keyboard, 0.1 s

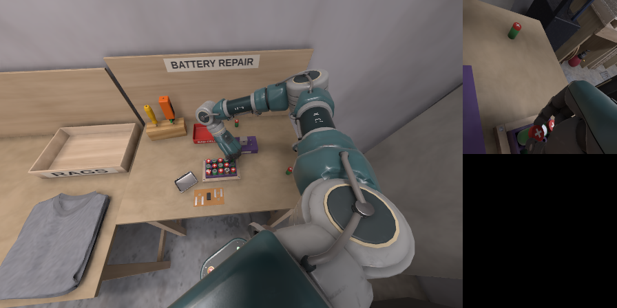R 4 575 375, -1 100 0, 77 0 -64, 8, tips 15 30 124, 15 61 125, 7 45 63, -10 42 56, -22 42 50. Base. Head -35 56. Camera 656, 0 83 55, 100 0 0

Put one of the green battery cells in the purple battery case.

> f2 x8
